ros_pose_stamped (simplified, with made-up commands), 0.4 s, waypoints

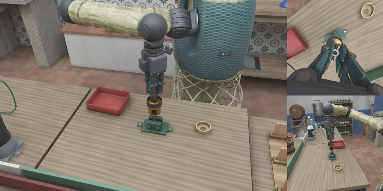R 588 -381 197, 0 0 -100, 91 41 0, 16. Camera 1334 -431 754, -79 1 -62, 5 100 -4
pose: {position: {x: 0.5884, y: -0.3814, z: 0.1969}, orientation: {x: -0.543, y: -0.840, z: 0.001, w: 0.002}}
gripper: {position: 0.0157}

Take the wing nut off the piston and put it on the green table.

pose: {position: {x: 0.6119, y: -0.3732, z: 0.2079}, orientation: {x: -0.567, y: -0.824, z: 0.005, w: 0.002}}
gripper: {position: 0.0000}
